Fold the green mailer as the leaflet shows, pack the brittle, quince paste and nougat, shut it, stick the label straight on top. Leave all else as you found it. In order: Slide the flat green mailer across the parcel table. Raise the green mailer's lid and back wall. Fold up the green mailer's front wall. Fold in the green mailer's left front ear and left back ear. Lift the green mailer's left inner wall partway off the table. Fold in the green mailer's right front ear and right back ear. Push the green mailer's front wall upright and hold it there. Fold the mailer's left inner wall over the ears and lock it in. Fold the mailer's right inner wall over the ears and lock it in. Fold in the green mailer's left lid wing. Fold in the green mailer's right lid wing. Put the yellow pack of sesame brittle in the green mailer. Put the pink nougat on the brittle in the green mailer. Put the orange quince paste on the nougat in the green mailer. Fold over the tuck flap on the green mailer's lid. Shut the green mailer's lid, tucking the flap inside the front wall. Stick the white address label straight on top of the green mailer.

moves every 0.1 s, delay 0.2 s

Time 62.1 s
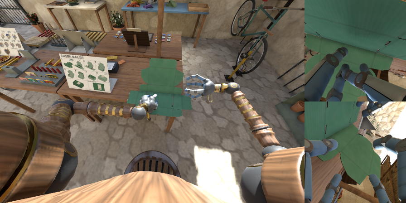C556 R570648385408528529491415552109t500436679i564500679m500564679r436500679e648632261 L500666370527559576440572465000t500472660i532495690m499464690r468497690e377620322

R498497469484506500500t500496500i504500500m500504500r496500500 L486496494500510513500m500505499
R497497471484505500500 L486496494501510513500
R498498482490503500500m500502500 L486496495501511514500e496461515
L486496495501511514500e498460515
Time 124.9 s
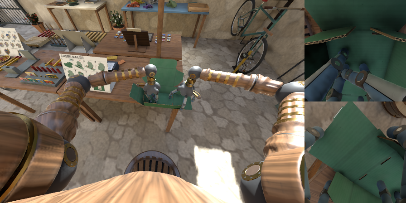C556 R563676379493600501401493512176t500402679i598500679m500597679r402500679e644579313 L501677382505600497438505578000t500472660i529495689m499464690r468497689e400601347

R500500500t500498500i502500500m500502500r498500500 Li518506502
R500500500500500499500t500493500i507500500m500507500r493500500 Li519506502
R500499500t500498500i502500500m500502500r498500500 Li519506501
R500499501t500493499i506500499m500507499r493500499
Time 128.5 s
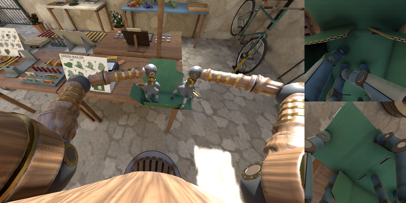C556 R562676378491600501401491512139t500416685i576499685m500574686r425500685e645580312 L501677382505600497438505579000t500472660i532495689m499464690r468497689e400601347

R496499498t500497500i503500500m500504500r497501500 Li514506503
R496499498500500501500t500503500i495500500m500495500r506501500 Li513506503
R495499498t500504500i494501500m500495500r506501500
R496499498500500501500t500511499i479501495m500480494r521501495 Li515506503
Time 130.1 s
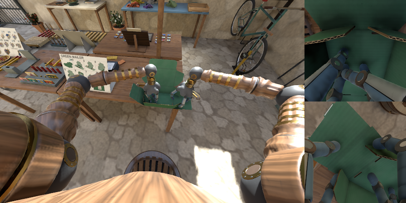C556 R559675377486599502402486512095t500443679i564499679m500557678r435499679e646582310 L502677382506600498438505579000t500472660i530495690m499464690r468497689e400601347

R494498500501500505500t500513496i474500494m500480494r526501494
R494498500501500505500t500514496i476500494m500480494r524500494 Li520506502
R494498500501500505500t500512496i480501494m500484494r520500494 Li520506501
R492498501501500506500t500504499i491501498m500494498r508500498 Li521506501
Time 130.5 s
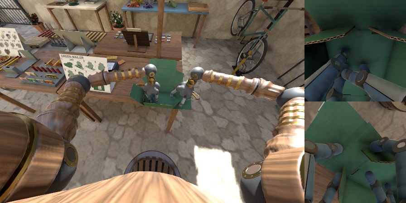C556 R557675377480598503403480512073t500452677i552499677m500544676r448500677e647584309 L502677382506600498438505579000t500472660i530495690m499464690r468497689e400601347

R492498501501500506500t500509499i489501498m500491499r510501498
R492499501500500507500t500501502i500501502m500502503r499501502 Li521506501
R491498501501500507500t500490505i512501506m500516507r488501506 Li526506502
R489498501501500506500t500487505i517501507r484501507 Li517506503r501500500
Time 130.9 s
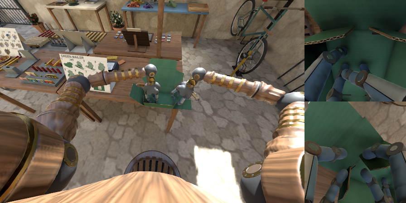C556 R554674378472596504405472512048t500463674i535499673m500530671r464499673e649587306 L501677382506600498438505579000t500472660i533495688m499464690r468497689e400601347

R486499500501500506500t500492503i516501506m500513505r486501506 Li515505504r501500500
R485500501i510502504r491502504
R485500501500500502500i502502502m500500501r498502502e494502507 Li514505505m500503500r499499501
R484500501500500500500t500501500i495501499m500498500r504501499 Li514505505m500502500
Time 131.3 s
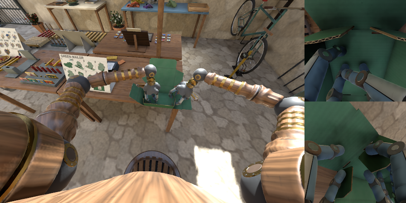C556 R549674378463593505408463511071t500454679i547499679m500544678r453499679e649592303 L501677382506600498438505579000t500472660i536495686m499464690r469497689e399602347

R483500501500500498500t500506499i487501496m500492498r513501496 Li514505505
R483500502500500496500t500510497i482501493m500486495r518501493 Lt500499499m500505499
R484500502500500495500t500510497i485501494m500486495r516501494 Li514505504r499500500
R486501502500500496500t500504499i493501498m500493498r507501498
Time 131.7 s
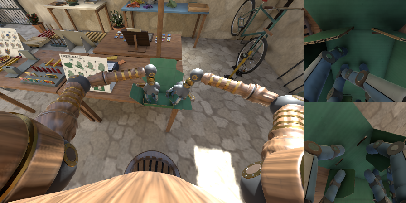C556 R543674379463593505408462511068t500456678i545499679m500543679r455499679e646592307 L501677382506600498438505579000t500472660i533495688m499463691r468496690e400602347

R487501501499500498500t500496501i505501502m500505502r495501502 Lt500499499i517505504r499500500
R491501501t500490503i514501505m500513505r486501505 Li515505503r500500499
Rt500491502i514501504m500514504r486501504 Li515505503
Ri513502503m500509502r488501503
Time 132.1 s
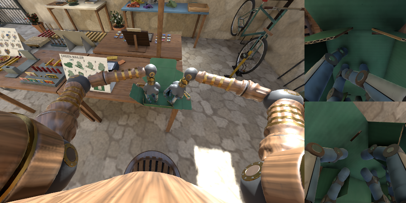C556 R537674380468595504406467511049t500463676i532499675m500532675r468499675e641591313 L501677382505600498438505579000t500472660i532495689m499464690r467496690e400601347

Ri509501502r491501502
Ri507501501r493500501
Rr495500501 Lt500499499m500504499
hold
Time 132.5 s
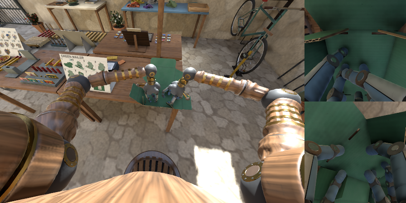C556 R537674380468595504406467511071t500455679i546500679m500545679r454500679e640591314 L501677382505600497438505579000t500472660i532495690m499464690r468496689e400601347

Rr499500500 Lt500500499
Ri501501500 Lm500503499
Ri500501500r501500500 Lt500501501
Ri499501500
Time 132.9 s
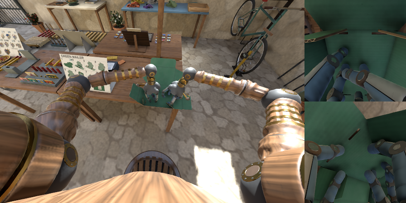C556 R537674380468595504406467511071t500455679i549500679m500546679r451500679e640591314 L501677382505600497438505579000t500473660i532495690m499465690r468496689e400601347

Ri498500500r501500500
Rr501500500 Lt500502502
Ri498500500r501500500 Lt500500499
Ri498500500r502500500 Li516506502
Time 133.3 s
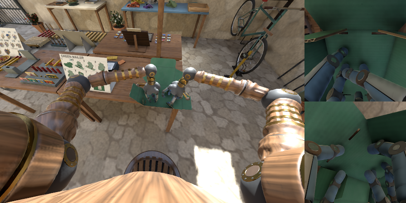C556 R537674380468595504406467511071t500455679i548500679m500546679r452500679e640591314 L501677382505600497438505579000t500473661i532495690m499465690r468496689e400601347

Lt500499500m500502500
Rr501501500 Lt500498499
Li514506503
Rr500501500 Lt500497497i513506503
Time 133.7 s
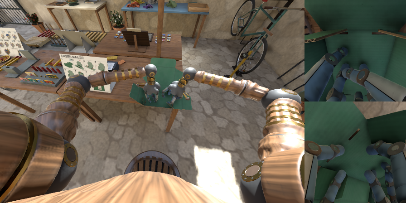C556 R537674380468595504406467511071t500455679i546500679m500546679r454500679e640591314 L501677382505600497438505579000t500474662i532495689m499465690r468496689e400601347

Lt500498499m500504499
Li515506503
Lt500497498
hold
Lt500499499m500503500
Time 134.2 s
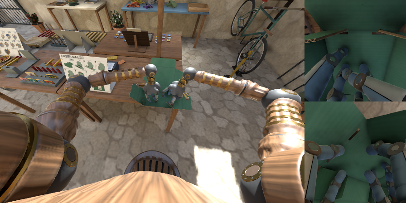C556 R537674380468595504406468511071t500455679i545500679m500546679r454500679e640591314 L501677382505600497438505579000t500472661i532495689m499465690r468496689e400601347

Lt500499498m500502500
R500499499t500501500i498500499m500498500r502500500 Lt500499499m500503499
R509499498501500502500t500502500i496500499m500496499r504500499 Lt500498498
R520498497501500504500t500504499i493500498m500493498r507500498e517503480 Lt500500499
R526497497501500505500t500503499i495500498m500495498r504500498e519502477 Lt500498498i516506503m500502500
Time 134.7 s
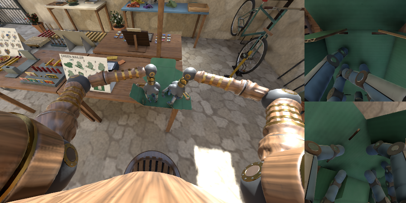C556 R537674380468595504406467511071t500455679i545500679m500545679r455500679e640591314 L501677382505600497438505579000t500473661i532495690m499463691r468496689e400601347

R527496497501500505500t500499500i501500500m500501500r499500500 Lt500500499
R529492496500500507500t500496501i507500502m500506502r494500502 Lt500495495i517506502
R531487495501500510500t500495501m500507502r493500502 Lt500496496i514505502m500504499
R534484495501500513500i505500501 Lt500494495i511506501
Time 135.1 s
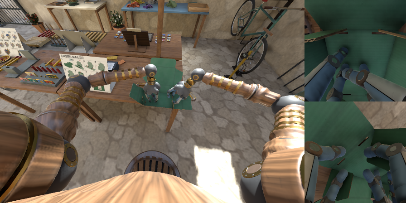C556 R547673379461592505409461511063t500458678i539500677m500540677r460500677e648592304 L501677382505600497438505579000t500473661i531495690m499464690r468496689e400601347

R535481496501500516500e517518457 Li517506502m500504499
R531481499500500517500e510519466 Lt500500499i519505502m500503499
R526483504497501517500e502521478 Lt500500499m500502499
R518487508494501517500e494521493 Li520505502
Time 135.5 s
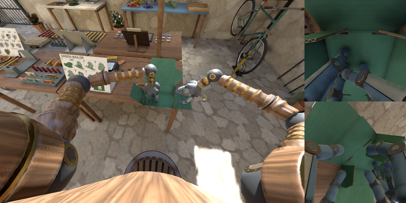C556 R561666377444583507418444510074t500453679i546500679m500546679r454500679e658598286 L501677382505600498438505579000t500471659i530495690m499464690r468496689e400601347

R513490512492501517500e490519504 Lt500503502i520505502
R510491514492501516500 Lt500503503i520505501m500505499
R509491514492501516500 Lt500503503i521505501m500506499
R509491514491501516500 Lt500496497
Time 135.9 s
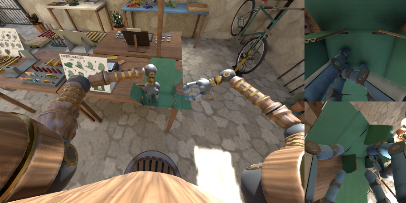C556 R570659380425566503435426516074t500453679i547500679m500547679r453500679e657607280 L501677382506600498438505579000t500473660i530495690m499465690r468496689e400601347

R509492514491501516500 Li521505501m500502500
R509492514491501516500e484509520 Lt500493494i526505503m500502500
R509491514491501516500 Li516505503m500502500
R508491514492501515500 Lt500496497i515505504m500502500r500500501
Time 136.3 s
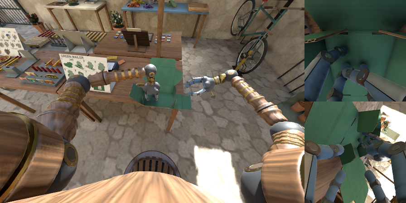C556 R574654386411546496455415528074t500453679i547500679m500547679r453500679e651613285 L501677382506600498438505579000t500474661i534495687m499467689r468496689e400601347

R507492513492501515500 Lt500499499i514505505
R505495509494501510500 Li514505505r501500500
Lt500498498i514505505m500504499r500501500
R499499500500500501500 Lt500499499i514505504
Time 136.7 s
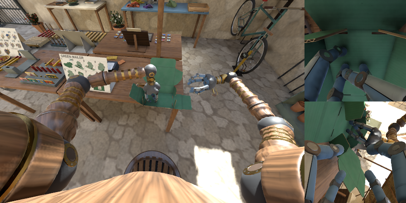C556 R579649392403523493476411540074t500453679i547500679m500547679r453500679e643617294 L501677382506600498438505579000t500472661i535495687m499463691r468496690e399602347

Lt500500499m500503499r499500500
hold
Li517505504
Lt500498499
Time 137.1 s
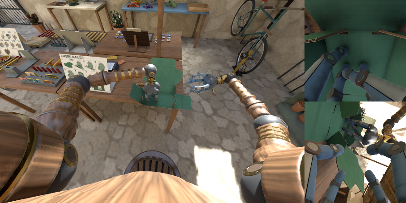C556 R579649393402519493480411542074t500453679i547500679m500547679r453500679e642618295 L501677382506600498438505579000t500473661i533495689m499465690r468497690e400601347

Lt500498498i516505503
R498500500 Li515505503
Lt500499499i516505502
Lt500498499i515505503
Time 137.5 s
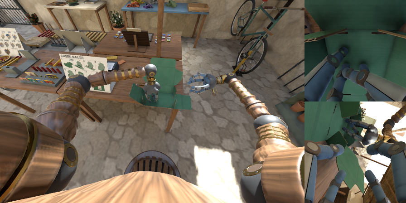C556 R579649393402519493480411542074t500453679i547500679m500547679r453500679e642618295 L501676382505600498438505579000t500474661i532495690m499465690r468496689e400601347

R499499500
Lt500499499
Rt500496500i505500500m500505500r495500500 Lt500499499
Rt500490500i510500500m500510500r490500500 Li517505503
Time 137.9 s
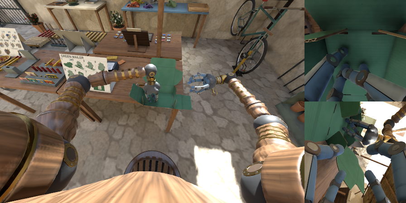C556 R579649393402519493480411542074t500453679i547500679m500547679r453500679e642618296 L501676382505600497438505579000t500473661i532495690m499465690r468496689e400601347

Rt500485500i515500500m500515500r485500500 Lt500499499i518505503
Rt500483500i518500500m500518500r482500500
Rt500482500i519500500m500519500r481500500
Rt500482500i519500500m500519500r481500500
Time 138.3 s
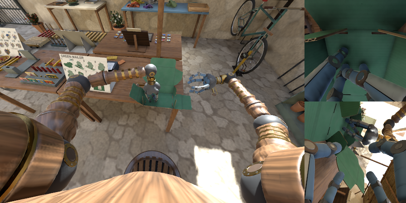C556 R579649393402519493480411542091t500444679i555500679m500555679r445500679e642618296 L501676382505600498438505579000t500473661i532495690m499465690r468496689e400601347

Rt500482500i519500500m500519500r481500500
Rt500482500i519500500m500519500r481500500
Rt500481500i519500500m500519500r481500500
Rt500485500i519500499m500519499r481500499 Li519505502
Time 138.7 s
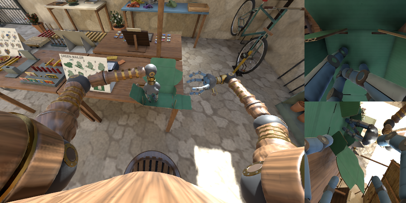C556 R579649393402519493480411542136t500422679i577500679m500577679r423500679e642618296 L501676382505600498438505579000t500473661i532495690m499465690r468496689e400601347

Rt500483500i519500499m500518499r481500499
Rt500483499i518500498m500518498r482500498 Li517505502
Rt500482495i518500495m500518495r482500495 Li515505502
Rt500483491i517500491m500518491r483500491 Li515505503
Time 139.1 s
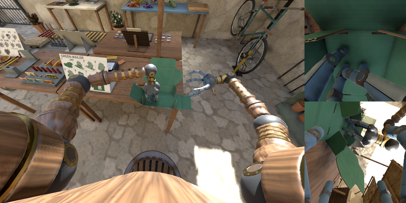C556 R579649393402519493480411542181t500400679i600500679m500600679r400500679e642618296 L501677382505600497438505579000t500473661i533495689m499465690r468496689e400601347

Rt500483488i518500488m500518488r482500488
Rt500481485i520500487m500520487r480500487 Li514505503
Rt500488490i517500490m500517490r483500490 Li513505503
Rt500506504i491500506m500491506r509500506 Li515505503
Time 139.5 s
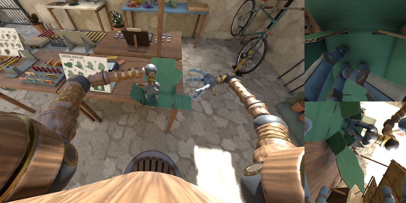C556 R579649393402519493480411542195t500378671i621500671m500622671r379500671e642618296 L501677382505600498438505579000t500473661i533495689m499465690r468496689e400601347

R499499499501500500500t500509508i491500506m500490506r509500506
R499498499503500500500t500502502i499500500m500500499r501500500
R499498499504499500500t500499499i501500498m500501498r499500498
R498498499504499500500
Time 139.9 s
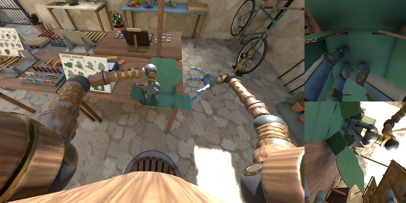C556 R579649393402519493480411541195t500374668i626500669m500626669r374500669e642618295 L501677382505600497438505579000t500473661i533495689m499465690r468496689e400601347

R491499500503498500500t500501501i498500501e497497507 Li516505504
R482500502502497500500t500501501i498500502m500497502r503500502
R471502504501495500500i497500502m500496502r503500502 Li515505503
R461503505500494500500t500504502i492500504m500492504r508500504 Li517505503
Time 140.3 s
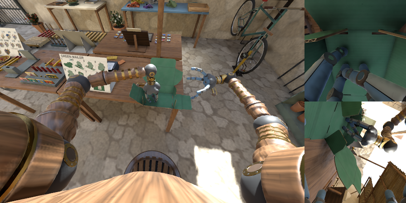C556 R578648393402519492479409536195t500373667i627500667m500628667r373500667e642618296 L501677382505600498438505579000t500473661i533495689m499465690r468496689e400601347

R457503505500495500500t500501501i499500500m500501500r499500500e483500521
R459501504501496500500t500499499i503500498m500503498r497500498 Li517505503
R463500502502497500500 Li518505503
R466499500503498500500t500497498i504500498m500503498r497500498 Li517505503
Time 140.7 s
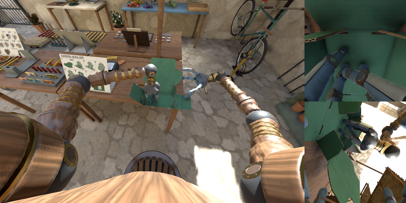C556 R563650395403519485477409533195t500376669i622500670m500622670r378500670e636618303 L501677382505600497438505579000t500473661i532494690m499465690r468496689e400601347

R475498496506499501500e496504502 Li516505502
R484497492510498502500e500505496 Li515505502
R493496488513498502500e502508491 Li517505503
R498496485516497503500i501500499m500501499r498500499e503511486
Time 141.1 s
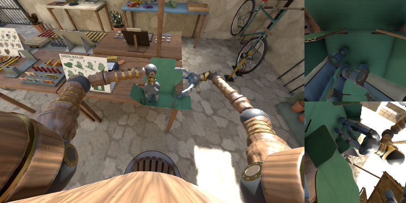C556 R549650395404519482476407527195t500372667i627500667m500627667r373500667e632620305 L501677382505600497438505579000t500473661i532494690m499465690r468496689e400601347

R502497484518497504500e504512484
R503498484518497504500r499500499e503512484
R503499484517497503500e502512484
R503501483517497503500e501512484 Li518505503
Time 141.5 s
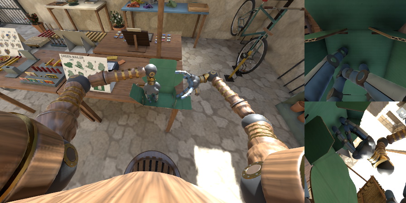C556 R548648389403519482480402503195t500372666i628500667m500628667r371500667e634625299 L501676382505600498438505579000t500473661i532495690m499465690r468496689e400601347

R503503483518497503500e500513484
R503504483518497503500t500499499i501500499m500501499r499500499e499513485 Li519505503
R503505483517497503500e498514485 Li520505503
R503506484517497503500m500501500e497514485 Li519505503
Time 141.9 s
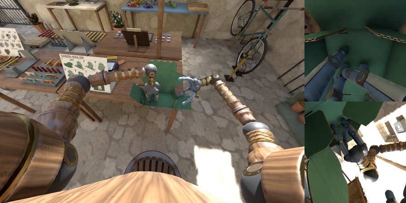C556 R550649382403519484486404475195t500372666i628500666m500628666r371500666e635631291 L501677382505600498438505579000t500473661i532495690m499465690r468496689e400601347

R501507486515499503500e496515482 Li520505503
R499506488513503502500r499500500e496516478
R494505490509508502500e495519472
R491504493505512502500t500501501i499500501m500498501
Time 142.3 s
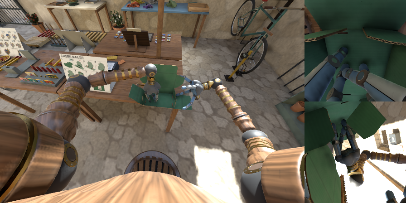C556 R551651375403518486491413451195t500371666i629500666m500630666r371500666e634637282 L501676382505600498438505579000t500473661i532495690m499465690r468496689e400601347

R489502497503514501500t500503502i496500503m500496502r505500503 Li520505502
R488501499501516501500t500505503i492500505m500492504r509500505
R489500501499515501500 Li520505502
R491500502498513501500t500504502i494500503m500494503r507500504 Li519505502
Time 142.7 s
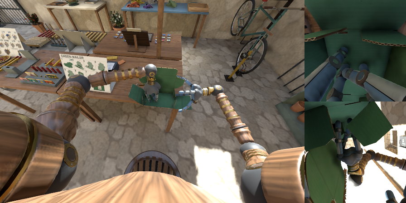C556 R548653373401516504485418444195t500372666i628500666m500628667r370500665e631647268 L501677382506600498438505579000t500473661i532495690m499465690r468496689e400601347

R494501503498510501500t500503502e492509485 Li520505502
R497501505498507502500i497500501m500497501r504500501e496504493
R500501507497504501500t500502501i497500501m500498501r503500501e499500501 Li521505502
R502502508496502501500t500502501i497500501m500498501r503500501e501498507 Li521505502
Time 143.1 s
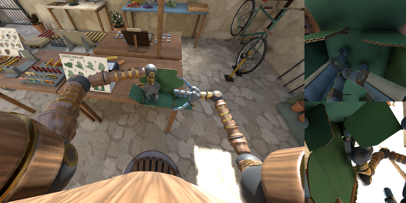C556 R545653375404515523475417450195t500377669i622500670m500621670r378500670e626654256 L502677382506600498438505579000t500473661i531495690m499465690r468496689e400601347

R503501508496501501500t500502501i496500502m500497502r503500502 Li522505502
R503501508496501501500t500503502i495500503m500496503r504500503 Li522505501
R503501508496501501500t500503502i494500503m500495503r505500503
R503500507497500501500t500504502i493500503m500494503r506500503 Li522505501
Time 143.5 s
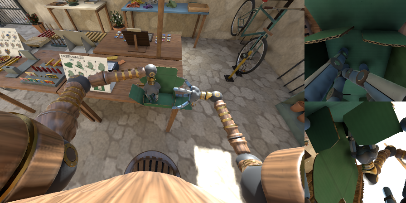C556 R546654379404514526475414456195t500379671i619500671m500619671r381500671e626654258 L502677382506600498438505579000t500473661i531495690m499465690r468496689e400601347

R502500505498500500500t500505503i491500504m500492503r508500503 Li523505501
R501501502499501500500t500506503i490500504m500492503r508500503 Li519505502
Rt500514507i482500508m500484507r516500507 Li517505503
R499500499500500500500t500502503i500500503m500503502r497500502
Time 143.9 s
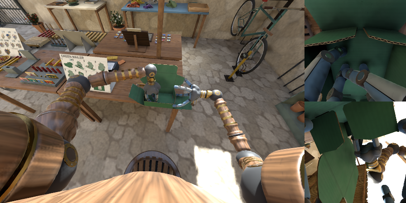C556 R547655382404514525476411460195t500384673i615500673m500612675r387500675e627652261 L502677382506600498438505579000t500473661i534495687m499465690r468496689e400602347

R498502500t500498501i503500502m500507500r493500500 Li515505505
R498506500i506500499m500510497r488500497 Li515505505
R498508500r493500498 Li515505505r499500501
R499508500r499500499 Li515505504r499500500
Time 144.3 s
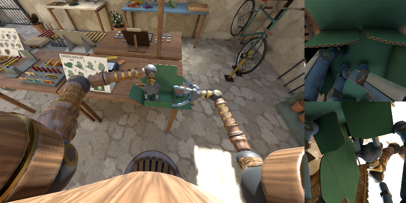C556 R548655382404514525477411461195t500389678i612501677m500609679r390500678e627652260 L501677382506600498438505579000t500473661i535495687m499465690r469497689e400602347

Rt500496498i500499500 Li515505504
R497504499t500493497r503500501 Li515504504
Rt500490497 Li515504504
Rt500489496i498499501 Li515504504
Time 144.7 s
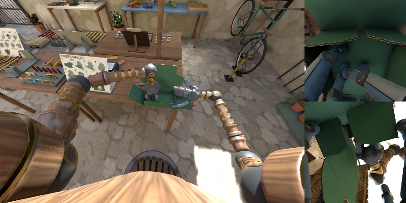C556 R548658382405514526476412460195t500393679i616501676m500613677r385500676e626653260 L501677382506600498438505579000t500473661i534495688m499465690r468497689e400602347

Rt500488495 Li518504504
Rt500487494i498499501 L498510498i515504503
Rt500486494i497499501 L497503498
R498504500t500485494 L496492497i518504503
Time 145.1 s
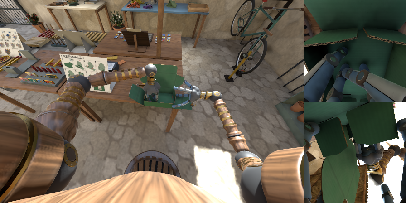C556 R548657382405515526475412460195t500393679i616500676m500613677r386500677e626653260 L501677382505600498438505579000t500473661i532495690m499465690r468497689e400601348

Rt500483494r501501500 L496477496i515503502
Rt500482493i497499501 L497463495501499498500i501498500
Rt500481492i496499501 L495459494500497498500i490496498e491482502
Rt500480491 L491460493499496497500e487484499
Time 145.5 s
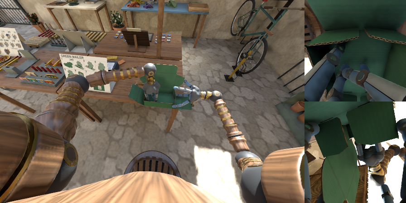C556 R548657381405515526475412460195t500393679i615500676m500613677r386500677e626653259 L501672381507600499438505579000t500473661i546499692m499465690r468497689e398600346

Ri496499502 L484462491498493495500i489498498e479491492
Rt500480491 L479464490496489493500e470496485
Ri496500502 L475466489495487492500
Ri495500502 L473468489495487491500
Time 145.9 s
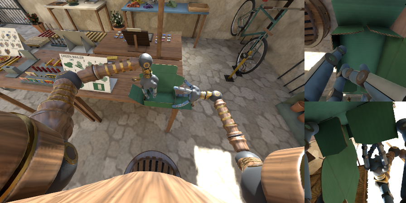C556 R548657381405515526475412460195t500392679i615499676m500613677r387500677e626653260 L497655378512599499433508574000t500473661i536495690m499465690r468497689e390594345

Rt500480490 L474473490495487491500t500498499
L476477492494486491500
Rt500479490i495501502 L478481493493486491500t500499499
L479484493492487491500t500498498
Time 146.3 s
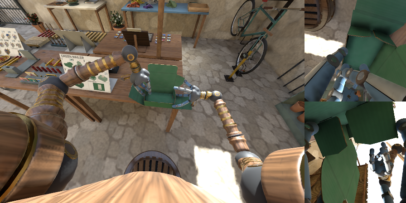C556 R548657382405515526476412459195t500391678i615499677m500613677r387500677e626653260 L487641373525597497422522559000t500473661i532495690m499465690r468497689e376595335

Rt500480491i495501502 L480487494492488491500t500498498e480512475
L480489494492488491500e481510475
Ri495501502 L480489494492488491500e483513474
L480488494493488491500t500497498
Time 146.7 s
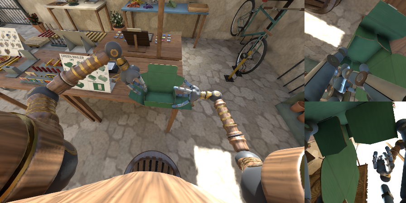C556 R548657382404514526476412459195t500391678i614500677m500613677r387500677e626653260 L478633370539592494416539539000t500473661i532495690m499465690r468497689e366600323

L481489494493487491500
Rr500500501 L482490495493488492500
Ri495500502 L488493496495493495500
Lt500499499m500502500
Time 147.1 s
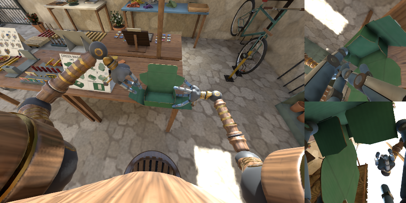C556 R548657382405515526476412459195t500391678i614500677m500613677r386500677e626653260 L470627368553585493417553517000t500472661i532495690m499464690r468497689e358607311

Rt500481492 Lt500498498
Ri495500502 L501500500500500500500m500503500
Rr502500500 Lt500498498m500504499
L500500500t500517512i514500502m500490501r486500502
